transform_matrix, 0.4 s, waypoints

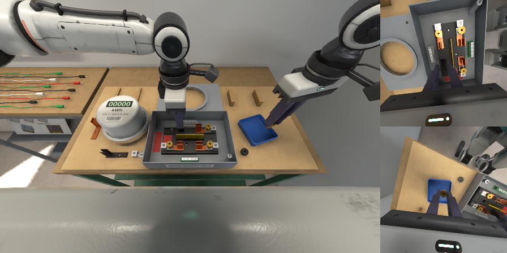R 373 -267 142, 1 0 -100, -27 96 0, 22. L 397 34 108, 0 0 -100, -100 0 0, 28. Base. Head 0 57. Camera 140 0 474, 54 0 -84, 0 -100 0
right matrix: -0.963 -0.268 0.006 0.373 -0.268 0.963 0.002 -0.267 -0.006 0.001 -1.000 0.142; gripper: 0.022
left matrix: 0.003 -1.000 -0.002 0.397 -1.000 -0.003 0.002 0.034 -0.002 0.002 -1.000 0.108; gripper: 0.028
base: 0.000 0.000 0.000
head: -0.001 1.002

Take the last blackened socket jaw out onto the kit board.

right matrix: -0.963 -0.268 0.005 0.373 -0.268 0.963 0.002 -0.267 -0.006 0.001 -1.000 0.142; gripper: 0.000
left matrix: 0.002 -1.000 0.001 0.397 -1.000 -0.002 0.000 0.036 0.000 -0.001 -1.000 0.060
head: -0.002 1.000
